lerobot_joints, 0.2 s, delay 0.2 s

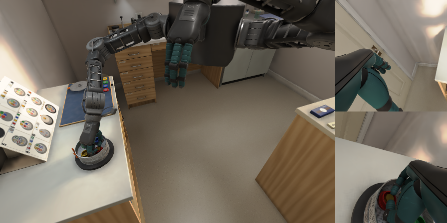R joints 62 57 -81 96 47 -47 45, 608 -278 919, 1 0 -100, 99 14 1, 4, tips 17 32 107, 18 59 108, 6 44 68, -10 41 61. L joints 113 34 -78 102 80 -96 66, 520 81 1338, 0 0 -100, -100 0 0, 96, tips 15 12 123, 21 -106 124, 4 -106 125, -13 -107 122. Torso joints 414. Base. Camera 872 220 1537, -66 -34 -67, -42 91 -4
{"right_j1.pos": 62.2, "right_j2.pos": 56.7, "right_j3.pos": -80.8, "right_j4.pos": 95.9, "right_j5.pos": 47.2, "right_j6.pos": -47.3, "right_j7.pos": 44.8, "right_grip.pos": 4, "right_thumb_x.pos": 17.2, "right_thumb_y.pos": 32.4, "right_thumb_z.pos": 106.6, "right_index_x.pos": 18.2, "right_index_y.pos": 59.1, "right_index_z.pos": 107.9, "right_middle_x.pos": 6.3, "right_middle_y.pos": 44.2, "right_middle_z.pos": 67.9, "right_ring_x.pos": -9.9, "right_ring_y.pos": 41.2, "right_ring_z.pos": 61.0, "left_j1.pos": 113.1, "left_j2.pos": 33.9, "left_j3.pos": -78.0, "left_j4.pos": 102.0, "left_j5.pos": 79.5, "left_j6.pos": -96.3, "left_j7.pos": 66.3, "left_grip.pos": 100, "left_thumb_x.pos": 15.1, "left_thumb_y.pos": 12.0, "left_thumb_z.pos": 123.1, "left_index_x.pos": 21.1, "left_index_y.pos": -105.7, "left_index_z.pos": 124.2, "left_middle_x.pos": 4.0, "left_middle_y.pos": -106.2, "left_middle_z.pos": 125.3, "left_ring_x.pos": -12.5, "left_ring_y.pos": -106.9, "left_ring_z.pos": 121.5, "t1.pos": 414.3, "forward.pos": 0.0, "left.pos": 0.0, "turn_left.pos": 0.0}

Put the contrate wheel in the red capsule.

{"right_j1.pos": 62.2, "right_j2.pos": 56.7, "right_j3.pos": -80.8, "right_j4.pos": 95.9, "right_j5.pos": 47.2, "right_j6.pos": -47.3, "right_j7.pos": 44.8, "right_grip.pos": 10, "right_thumb_x.pos": 17.1, "right_thumb_y.pos": 28.4, "right_thumb_z.pos": 106.8, "right_index_x.pos": 17.2, "right_index_y.pos": 63.7, "right_index_z.pos": 108.0, "right_middle_x.pos": 6.3, "right_middle_y.pos": 44.2, "right_middle_z.pos": 68.9, "right_ring_x.pos": -9.9, "right_ring_y.pos": 40.7, "right_ring_z.pos": 62.0, "left_j1.pos": 113.1, "left_j2.pos": 33.9, "left_j3.pos": -78.0, "left_j4.pos": 102.0, "left_j5.pos": 79.5, "left_j6.pos": -96.3, "left_j7.pos": 66.3, "left_grip.pos": 100, "left_thumb_x.pos": 15.1, "left_thumb_y.pos": 12.0, "left_thumb_z.pos": 123.1, "left_index_x.pos": 21.1, "left_index_y.pos": -105.7, "left_index_z.pos": 124.2, "left_middle_x.pos": 4.0, "left_middle_y.pos": -106.2, "left_middle_z.pos": 125.3, "left_ring_x.pos": -12.5, "left_ring_y.pos": -106.9, "left_ring_z.pos": 121.5, "t1.pos": 414.3, "forward.pos": 0.0, "left.pos": 0.0, "turn_left.pos": 0.0}
